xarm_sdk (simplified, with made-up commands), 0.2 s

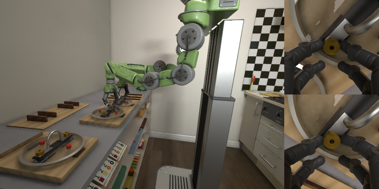R 560 -176 63, 0 0 -100, 73 68 0, 22, tips 18 -19 146, 18 20 147, -18 18 147, -18 -19 147. L 553 66 64, 0 0 -100, 74 67 0, 21, tips 18 18 147, 18 -19 147, -18 -18 147, -18 18 146. Base. Camera 161 905 344, 20 -96 -22, -98 -21 3
right.set_servo_cartesian([559.7, -175.8, 63.4, -180.0, 0.2, 133.1])
right.set_gripper_position(150)
right.move_thumb(18.2, -18.6, 146.2)
right.move_index(18.4, 19.7, 146.9)
right.move_middle(-18.4, 18.2, 146.5)
right.move_ring(-18.4, -19.1, 146.5)
left.set_servo_cartesian([552.8, 66.1, 63.5, 180.0, 0.1, 132.1])
left.set_gripper_position(142)
left.move_thumb(18.2, 18.3, 146.7)
left.move_index(18.4, -18.8, 146.6)
left.move_middle(-18.4, -17.8, 146.5)
left.move_ring(-18.4, 18.2, 146.4)
base.move(0.0, 0.0, 0.0)

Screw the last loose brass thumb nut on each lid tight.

right.set_servo_cartesian([553.8, -179.2, 63.8, -180.2, 0.4, 112.1])
right.set_gripper_position(108)
right.move_thumb(18.2, -13.7, 144.7)
right.move_index(18.4, 12.2, 143.8)
right.move_middle(-18.4, 11.2, 144.0)
right.move_ring(-18.4, -11.6, 143.9)
left.set_servo_cartesian([547.1, 62.7, 63.4, 180.1, 0.1, 110.8])
left.set_gripper_position(28)
left.move_thumb(18.2, 10.2, 143.2)
left.move_index(18.4, -6.4, 142.1)
left.move_middle(-18.4, -5.9, 142.0)
left.move_ring(-18.4, 6.7, 141.9)
